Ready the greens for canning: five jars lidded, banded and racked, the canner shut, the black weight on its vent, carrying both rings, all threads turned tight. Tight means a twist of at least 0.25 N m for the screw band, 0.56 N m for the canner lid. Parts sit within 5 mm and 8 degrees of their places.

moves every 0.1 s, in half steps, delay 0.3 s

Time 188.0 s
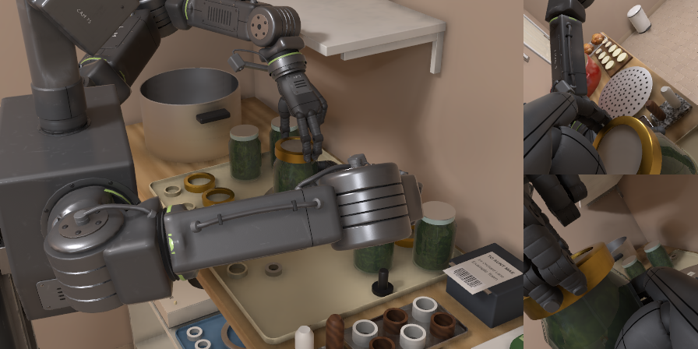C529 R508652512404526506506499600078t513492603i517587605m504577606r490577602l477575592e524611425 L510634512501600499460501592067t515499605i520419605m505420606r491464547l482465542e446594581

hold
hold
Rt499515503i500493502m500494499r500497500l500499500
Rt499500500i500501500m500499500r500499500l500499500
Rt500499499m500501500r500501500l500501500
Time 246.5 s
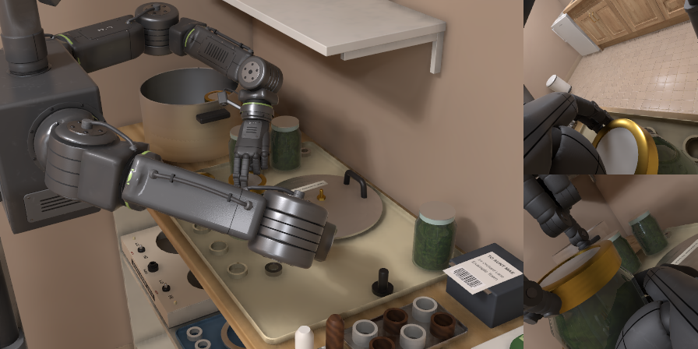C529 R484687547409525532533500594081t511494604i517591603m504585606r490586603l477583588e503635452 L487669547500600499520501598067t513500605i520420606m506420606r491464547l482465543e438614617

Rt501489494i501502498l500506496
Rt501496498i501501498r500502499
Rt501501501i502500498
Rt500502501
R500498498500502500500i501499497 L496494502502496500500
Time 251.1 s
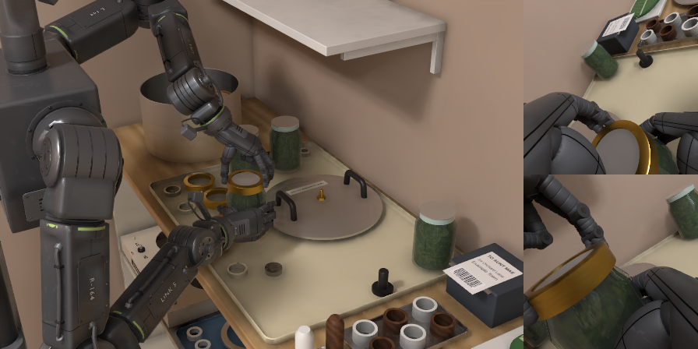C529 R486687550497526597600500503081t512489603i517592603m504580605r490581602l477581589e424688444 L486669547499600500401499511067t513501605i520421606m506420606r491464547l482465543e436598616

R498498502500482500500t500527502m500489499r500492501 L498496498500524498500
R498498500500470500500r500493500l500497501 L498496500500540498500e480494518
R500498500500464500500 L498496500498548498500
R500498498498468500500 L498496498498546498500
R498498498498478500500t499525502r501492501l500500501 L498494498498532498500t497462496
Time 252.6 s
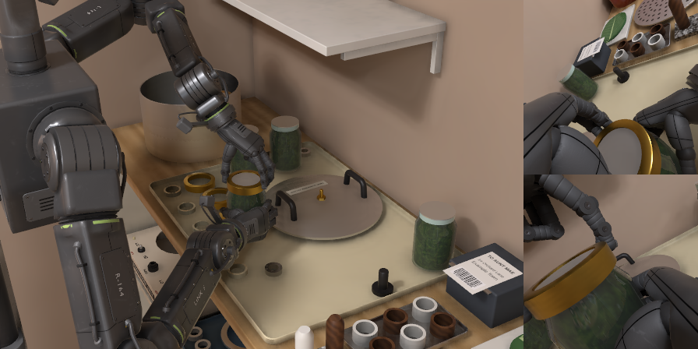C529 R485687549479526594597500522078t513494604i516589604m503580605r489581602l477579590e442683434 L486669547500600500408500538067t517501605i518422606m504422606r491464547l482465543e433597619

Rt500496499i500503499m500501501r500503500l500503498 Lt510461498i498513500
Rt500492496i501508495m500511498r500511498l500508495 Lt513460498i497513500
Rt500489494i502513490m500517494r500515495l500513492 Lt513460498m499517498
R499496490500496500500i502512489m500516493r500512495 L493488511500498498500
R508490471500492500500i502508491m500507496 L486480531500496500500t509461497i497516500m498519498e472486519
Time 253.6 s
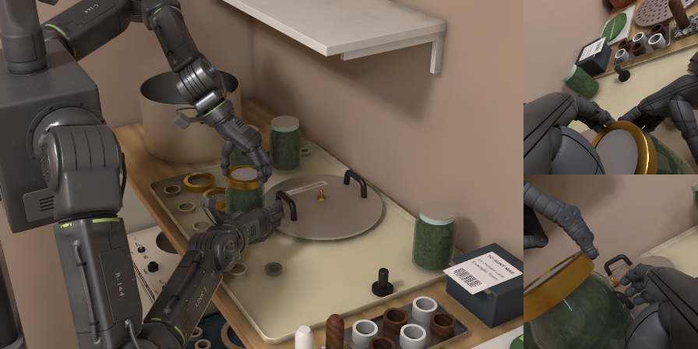C529 R487685544477526594597500524081t513481598i518604594m503600599r489599597l477594581e446677426 L484667553500600500407500537067t511501605i521421606m505420606r491464547l482465543e426595624

R551470528486520496500 L448432647500474500500e347490548
R539478531488518499500 L450430649502472500500e348502538
R522486519 L448428649502472502500e352514529
L448428647502472502500e363526518
L449428645500472502500e374536511
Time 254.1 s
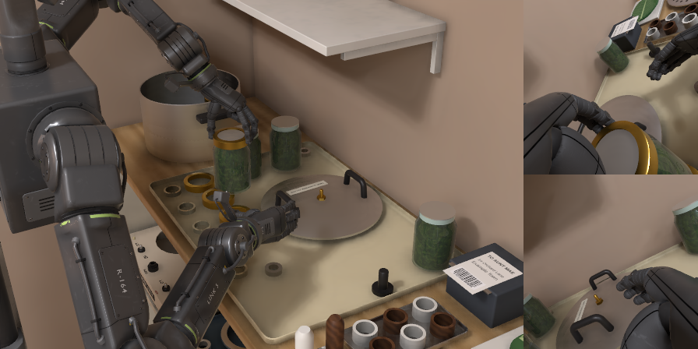C529 R496680540484532593599500516081t513480598i517598599m503599600r489599597l476596580e450678429 L476655579501600499402501521067t512501605i520421606m505420606r491464547l482465543e397591636

L448430647500472500500t504462496i497519500e387544505
L448434649500472500500e403544499
L448442653502470502500e420542497
L447450655502470502500e434540494
R500498498 L447462657502470502500e448536494
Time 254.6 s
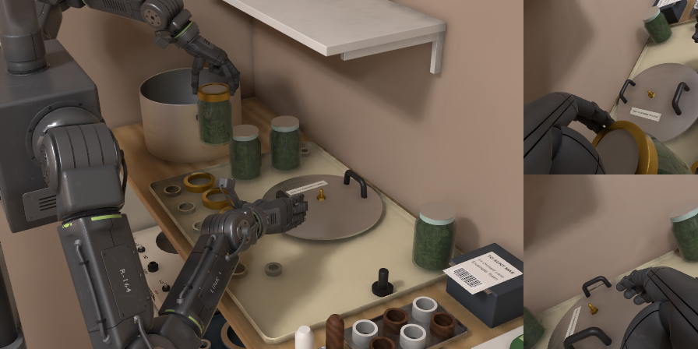C529 R498679542488534593599501513081t513480598i517598599m503599600r489599597l476596579e450679431 L467642610501600499400501502067t513501605i520421606m505420606r491464547l482465543e371599638

L447474659502470502500
L447486659502470502500t500462496i499519500
L447496659502470500500
L450504653502472500500
L455506644502476500500
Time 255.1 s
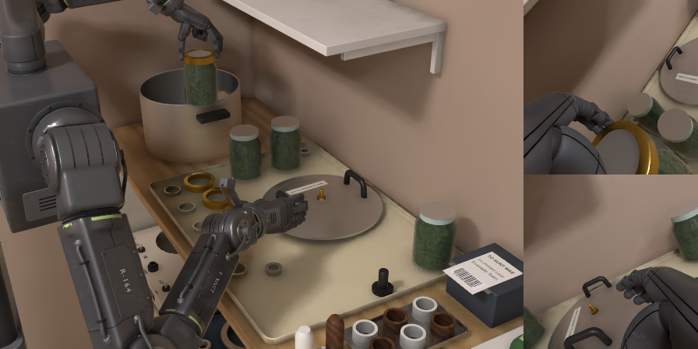C529 R498678542488534593599501513081t513480598i517598599m503599600r489599597l476596579e450679431 L457635641500600499402500482067t514501605i519421606m505421606r491464547l482465543e360607637

L461506622502480500500
L470504601502482502500
L480500568
L488496535
hold
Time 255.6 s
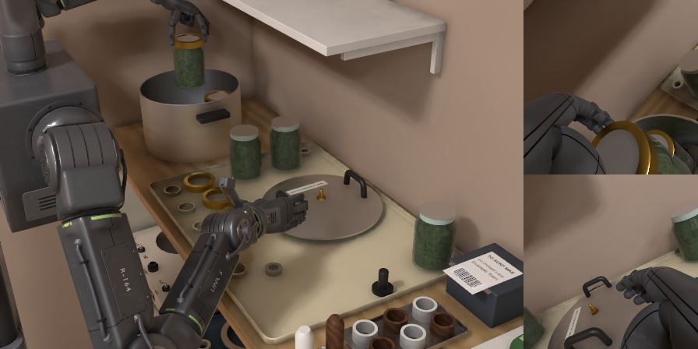C529 R498678542488534593599501513081t513480598i517598599m503599600r489599597l476596579e450679431 L448637671501600499406500465067t513501605i520421606m505420606r491464547l482465543e359610637

hold
L498492498502498500500
hold
hold
hold
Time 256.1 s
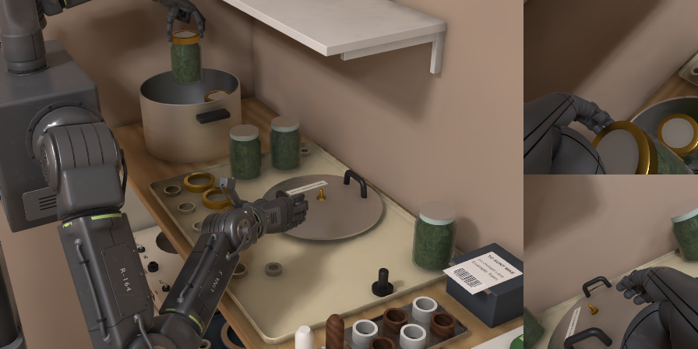C529 R498678542488534593599501513081t513480598i517598599m503599600r489599597l476596579e450679431 L446637678500600499408499461067t513501605i520421606m505420606r491464547l482465543e359609637

hold
hold
R499500494 L499492492
R499500492 L499492490
Lt500462496
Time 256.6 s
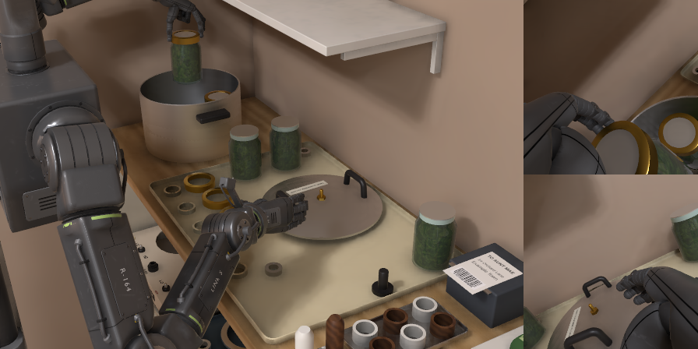C529 R498678542488534593599501513081t513480598i517598599m503599600r489599597l476596579e450679431 L446637678500600500408499461067t513501605i520421606m505420606r491464547l482465543e359609637

hold
hold
hold
hold
L504512500
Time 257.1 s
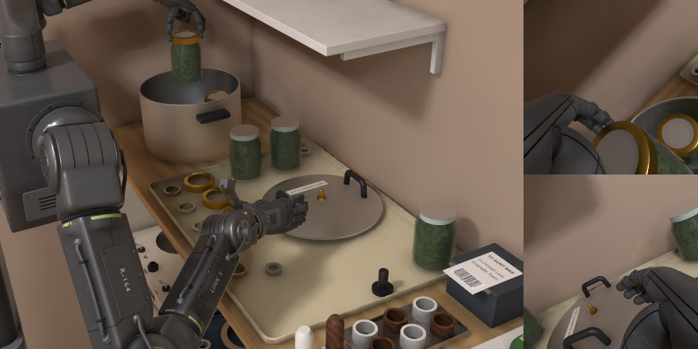C529 R498679542488534593599501513081t513480598i517598599m503599600r489599597l476596579e450679430 L446637677500600500408500461067t512501605i520421606m505420606r491464547l482465543e359609637

L509530509502500498500
L518546522
L526552533
L535558544
L539562549502502500500
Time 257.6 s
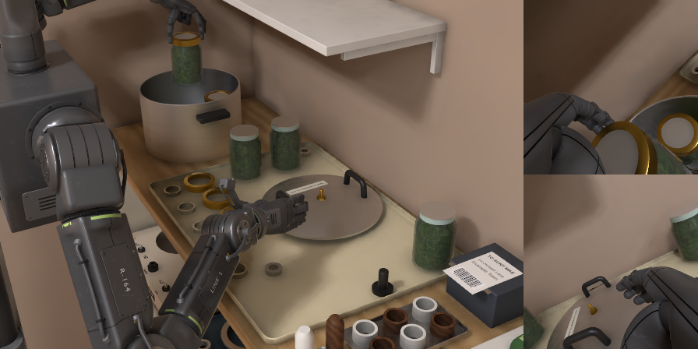C529 R498679542488534593599501513081t513480598i517598599m503599600r489599597l476596579e450679430 L447641678500600500408500461067t511501605i520421606m505420606r491464547l482465543e360610638

L533558542502514500500t503462496
L525550531502526500500
L514540518502536500500
L507532507502542498500
L502528500500546498500
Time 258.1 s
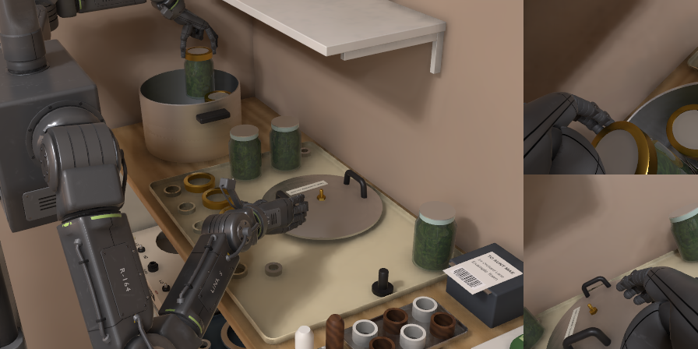C529 R498679542488534593599501513081t513480598i517598599m503599600r489599597l476596579e450679430 L454654688500600500407500464067t512501605i520421606m505420606r491464547l482465543e371608640

L500526498500548498500
L500526496500548500500
L498526496502548500500
L498524496502548500500
L498524496502546500500
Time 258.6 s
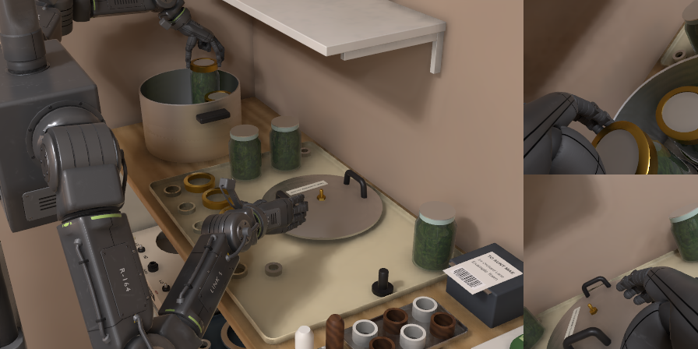C529 R498679542488534593599501513081t513480598i517598599m503599600r489599597l476596579e450679430 L456662690500600500400500494067t512501605i520421606m505420606r491464547l482465543e378611641

L498522496500542500500
L501522494500538500500
L498524496500528500500
L498528496500518500500
L498530496502510500500
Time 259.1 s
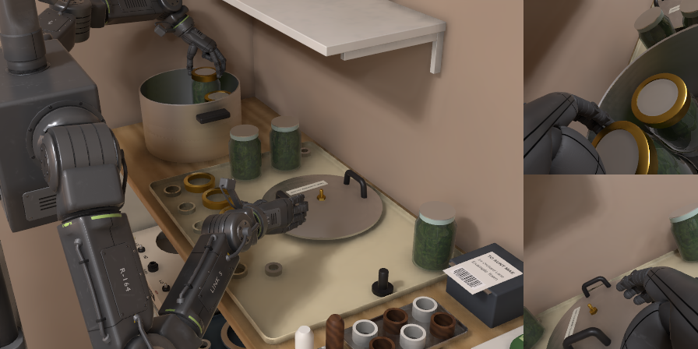C529 R498679542488534593599501513081t513480598i517598599m503599600r489599597l476596579e450679430 L456668690500600500403500526067t512501605i520421606m505420606r491464547l482465543e389615641

L498528496
L499518494
hold
hold
hold
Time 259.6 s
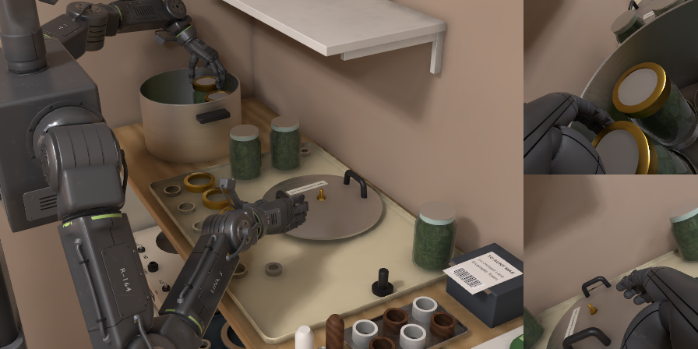C529 R498679542488534593599501513081t513480598i517598599m503599600r489599597l476596579e450679430 L456675690500600500407500536067t512501605i520421606m505420606r491464547l482465543e394620640

L498496496500504500500t501471499i498514501m501514499
L498496496500506500500t500490501i499505501m500505500
L498496496500508500500t500501500i500499500m500499500
L498492496t500501500i500499500m500499500
L498472496500498500500t500501500i500498500m500498500
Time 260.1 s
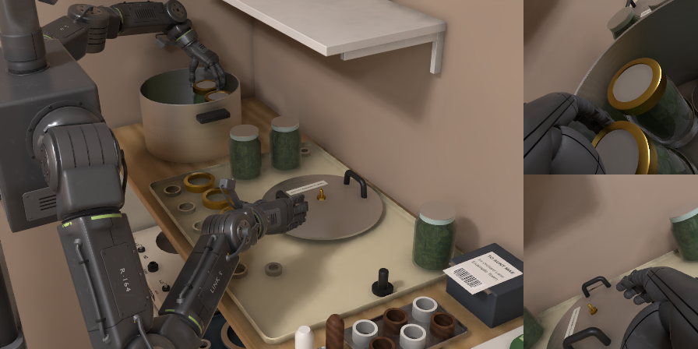C529 R498679542488534593599501513081t513480598i517598599m503599600r489599597l476596579e450679430 L456676690500600500407500538068t512501605i520421606m505420606r491464547l482465543e395620640

L495450489500492500500t500501500i500498500m500497500
Re504500502 L482438464500490500500e410452509
L468438430500492500500i500498500m500497500r500500501l500500501
L454450396500492500500t500501500i500498500r500502505l500501503
L446462375500492500500t500502500i500498500r500501503
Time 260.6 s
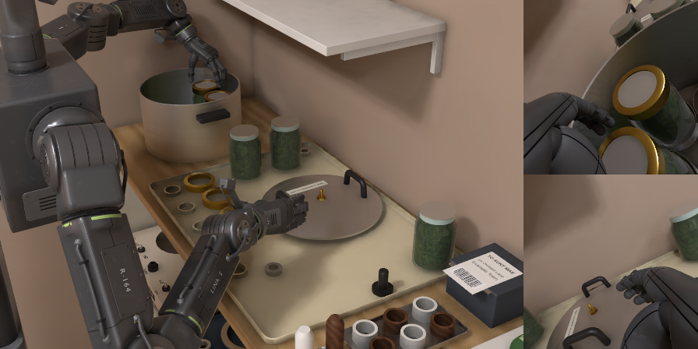C529 R498679542488534593599501513081t513480598i517598599m503599600r489599597l476596579e450679430 L455670689500600500407500537075t513505605i520418606m505417606r491464547l482465543e391617641

L446472363498492500500r500502505l501502503
R500500498 L448478359498492498500i500499500r500501504l501501503
L455484356498492498500
L461488354498492500500
L471498352498492500500r500500501l500500501
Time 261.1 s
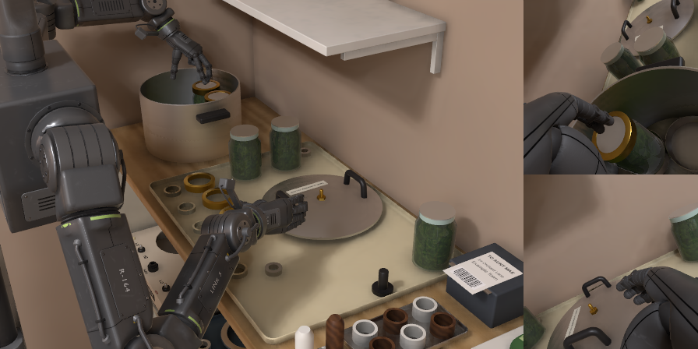C529 R498679542488534593599501513081t513480598i517598599m503599600r489599597l476596579e450679430 L446663666500600501405500531079t512507604i520415606m505415606r491466553l482467547e361615638

L483510353498492500500l500500501
L501534359498492500500l500500501
L516554367498490500500
L530576383498490500500
L541592396498490500500
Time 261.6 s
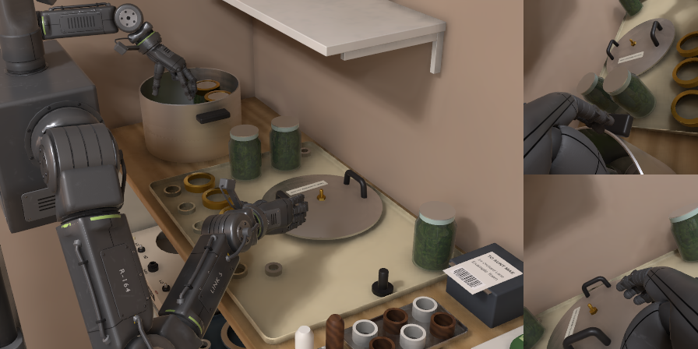C529 R498679542488534593599501513081t513480598i517598599m503599600r489599597l476596579e450679430 L440664638501600501403500525079t512507604i520415606m505415606r491466555l482467549e346619632

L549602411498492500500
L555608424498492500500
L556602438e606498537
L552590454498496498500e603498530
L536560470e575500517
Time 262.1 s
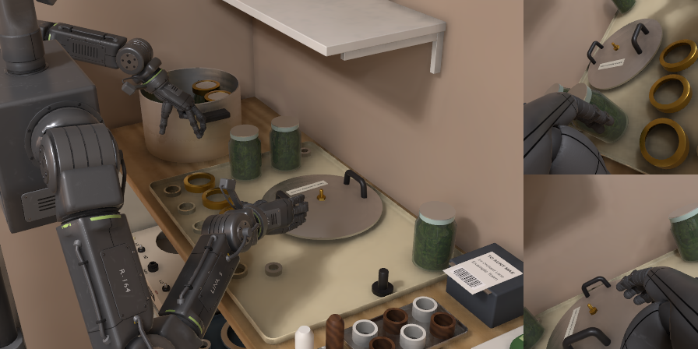C529 R498679542488534593599501513081t513480598i517598599m503599600r489599597l476596579e450679430 L449682618500600501402500518079t512507604i520415606m505415606r491466555l482467550e356618636

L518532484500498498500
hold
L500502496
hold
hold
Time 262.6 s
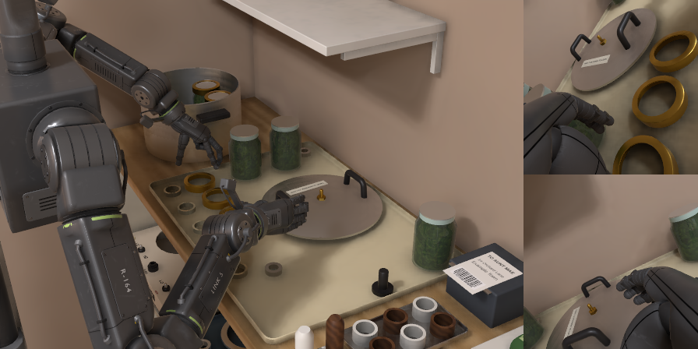C529 R498679542488534593599501513081t513480598i517598599m503599600r489599597l476596579e450679430 L456694612500600500401500516079t512507604i520415606m505415606r491466555l482467550e369619640

L500500500
L506500503t500503499i500496499m501496500
L519500506
L533498510502500502500
L541500511
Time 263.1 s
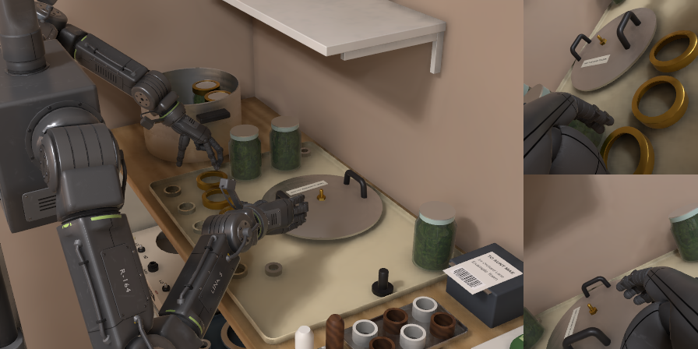C529 R498679542488534593599501513081t513480598i517598599m503599600r489599597l476596579e450679430 L456694612501600500401501516080t512507604i520415606m505414606r491466555l482467550e370619640

L537498508
L524498505
hold
L502498500
hold
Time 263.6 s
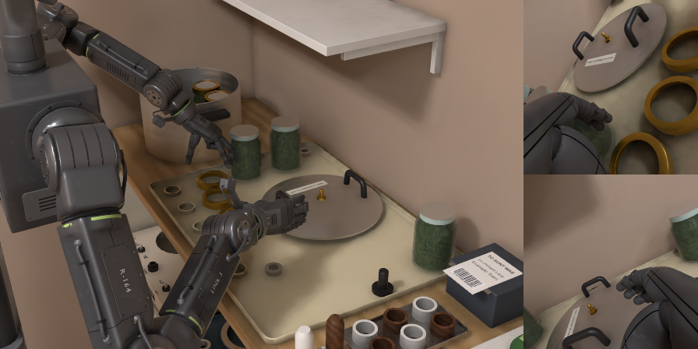C529 R499679542488534593599501513081t513480598i517598599m503599600r489599597l476596579e450679430 L463694614499600501401499516081t512510603i520412605m506411606r491466555l482467550e377618641

hold
Lm499500499
hold
L498500500
L498500502
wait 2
L500500500
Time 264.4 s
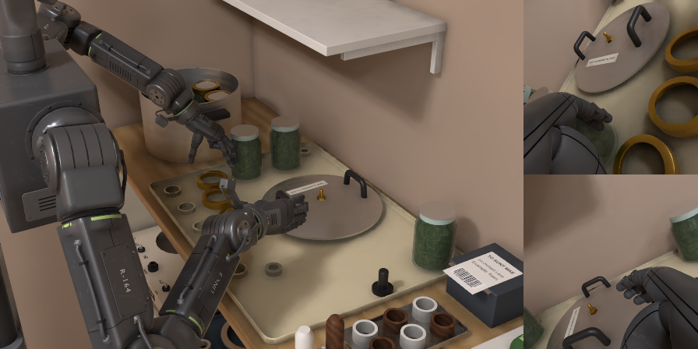C529 R498679542488534593599501513081t513480598i517598599m503599600r489599597l476596579e450679430 L463694614500600501401499516081t512510603i520412605m505412605r491466555l482467550e377618641

hold
hold
hold
L498514496498498500500m499500501
L497530494
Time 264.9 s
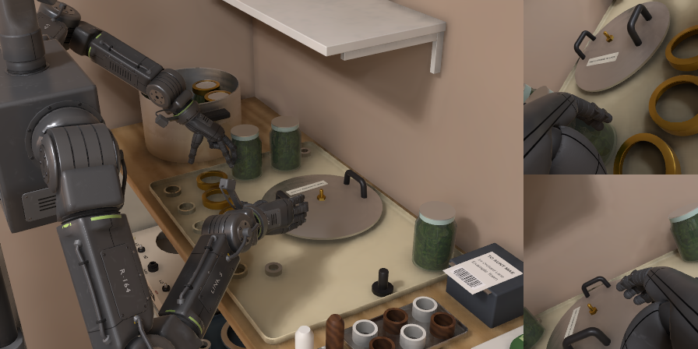C529 R498679542488534593599501513081t513480598i517598599m503599600r489599597l476596579e450679430 L463694614500600501401500516081t512510603i520412605m505411605r491466555l482467550e377618641

L497544494
L498548496
L498544496m501500500
L498538498
L498524498
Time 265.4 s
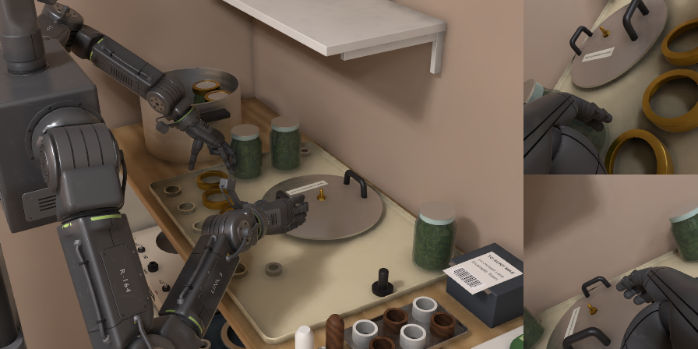C529 R498679542488534593599501513081t513480598i517598599m503599600r489599597l476596579e450679430 L463700614500600500401500515081t512510603i520412605m504411606r491466555l482467550e379620641

L498512498
hold
hold
hold
Lt500491501i500506501m500504500
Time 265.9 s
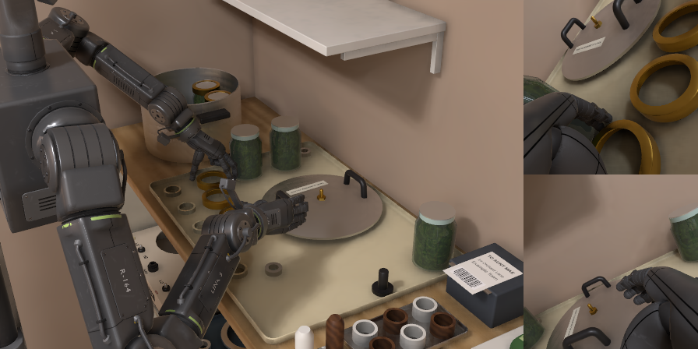C529 R498679542488534593599501513081t513480598i517598599m503599600r489599597l476596579e450679430 L463705614500600500401500515081t512510603i520412605m505411606r491466555l482467550e381623641

hold
Li500506501
Lt500495500i500504500m500504500
Lt500501500i500499500
Li500499500m500504500
Lm500499499
Lt500483501i500508501m500506500r500500499
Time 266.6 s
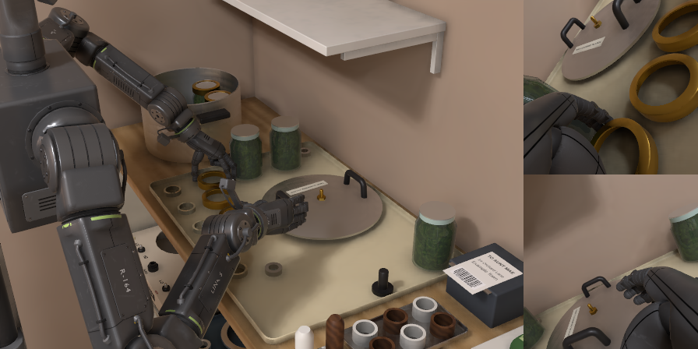C529 R498679542488534593599501513081t513480598i517598599m503599600r489599597l476596579e450679430 L463705614500600500401500515072t512502604i520418605m505416606r491466555l482467550e381623641

Lt501467498i499516501m500513499r500500498l501500498
Lt502458494i499521501m500520499
L498488498i498521501r500500498
L496472496500498500500t503461493i498522500m500521498r500500498l501500498
L493448493500492500500r500500498
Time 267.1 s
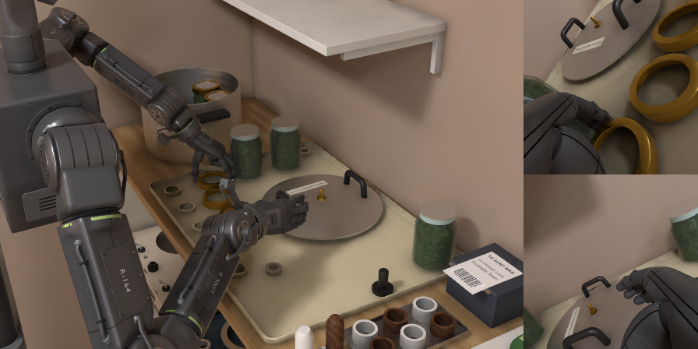C529 R498679542488534593599501513081t513480598i517598599m503599600r489599597l476596579e450679430 L463705614500600500401500515069t512499605i520418605m505418605r491466554l482467549e381623641

L488424486500486500500r500500498l501500498
L480404480500476500500
L477390473500466500500i498522501r500500498l500500498
L483386476500460500500e470474498
L496388483500456500500e490472497
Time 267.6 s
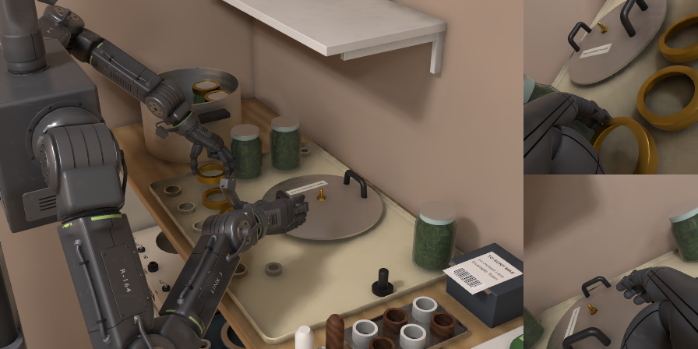C529 R498679542488534593599501513081t513480598i517598599m503599600r489599597l476596579e450679430 L462697613500600500401500510068t512498605i520418605m505418605r492466551l483467546e375620641

L524398503500456500500r500499498l500499499e522468503
L554412522500460500500e548466506
L580430542500464500500e572466505
L596448556500468500500
L596462558500474500500
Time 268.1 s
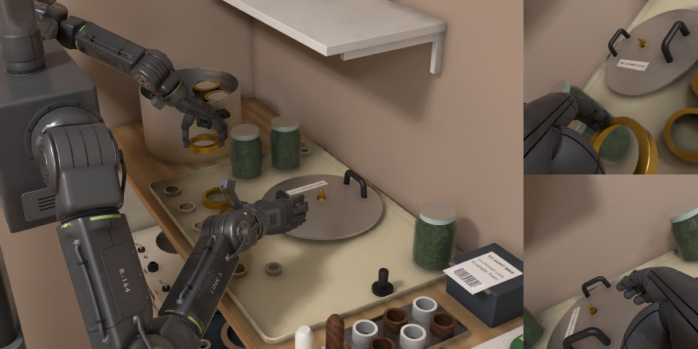C529 R498679542488534593599501513081t513480598i517598599m503599600r489599597l476596579e450679430 L462675610500600500402500482068t512498605i520418605m505418605r492466549l482467544e374615641

L588474553500478500500
R498498498 L566482540502486498500
L539492525502492498500
hold
L504498502
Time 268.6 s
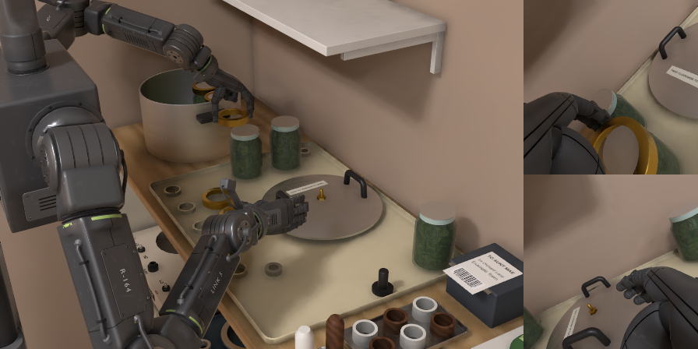C529 R498679542488534593599501513081t513480598i517598599m503599600r489599597l476596579e450679430 L480666621499600499407499463068t512498605i520418605m505418605r492466548l482466544e390610641

hold
hold
L496516500504500502500
L494534499505500505500
L494550499
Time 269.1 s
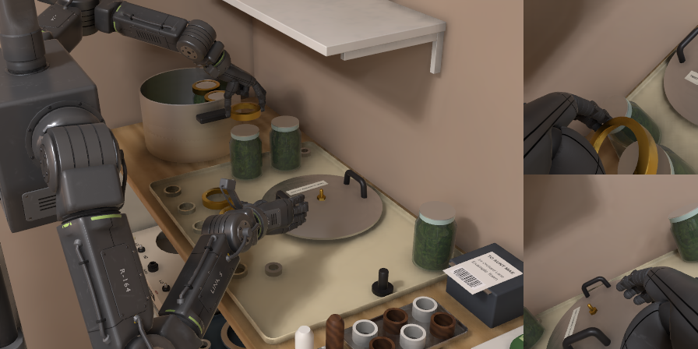C529 R498679542488534593599501513081t513480598i517598599m503599600r489599597l476596579e450679430 L483665623500600500408500461068t512498605i520418605m505418605r492466548l482466544e391610640

L496556500e516514498
L498552498
L498542498500500502500
L498526498
hold
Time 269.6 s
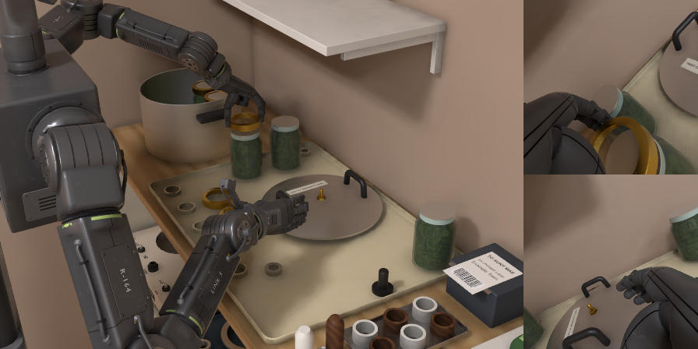C529 R498679542488534593599501513081t513480598i517598599m503599600r489599597l476596579e450679430 L483674623498600502408499461068t512498605i520418605m505418605r492466548l482466544e393612640

hold
hold
L498500500500518500500
L498500500500538500500
L498500500500562500500
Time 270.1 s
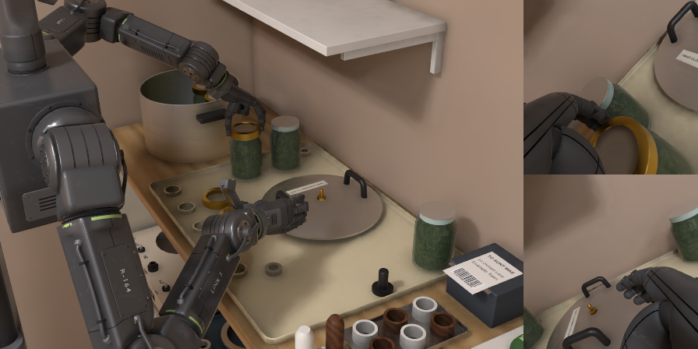C529 R498679542488534593599501513081t513480598i517598599m503599600r489599597l476596579e450679430 L483678623497600502408498461068t513498605i520418605m505418605r492466548l482466544e394613640

L498500500500580502500
L498500502500590502500
L498500502500594500500
L498500502500596500500
L500500502500598500500
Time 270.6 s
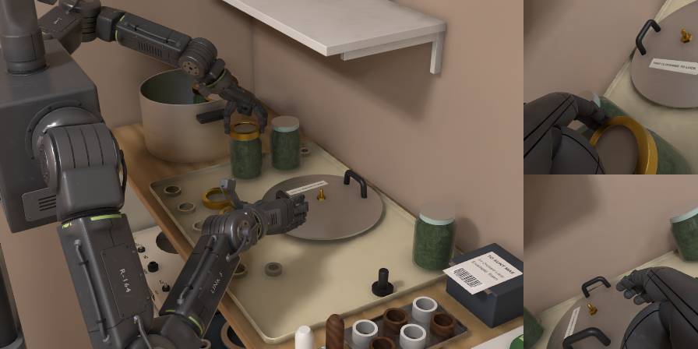C529 R498679542488534593599501513081t513480598i517598599m503599600r489599597l476596579e450679430 L483678623497600503400497501068t513498605i520418605m505418605r492466548l482466544e391613641

L500500502500598500500e536520498
L502500500500600500500
L502500500500600500500
L502500498500598500500
L500500498500596500500
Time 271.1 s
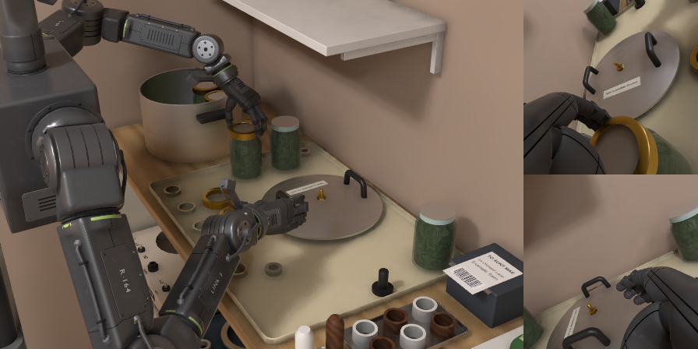C529 R498679542488534593599501513081t513480598i517598599m503599600r489599597l476596579e450679430 L483678624500600504422498563068t514498605i520418605m505418605r492466548l482466544e394616640

L500500496500588500500e575512479
L500500496500568502500
L500498496500546502500
L498490498t500461493i499523500r500499499l500499499
L498480498e515482496
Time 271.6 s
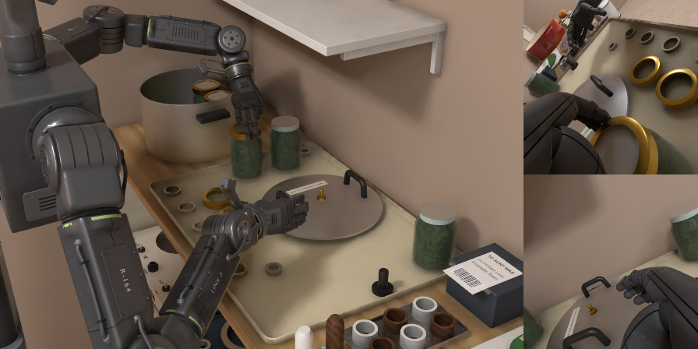C529 R498679542488534593599501513081t513480598i517598599m503599600r489599597l476596579e450679430 L484678625503600502474499596068t514498605i520418605m505418605r492466548l482466544e407620637

L498466498502504500500e506470501
L498454498
L496460496
hold
L498482498
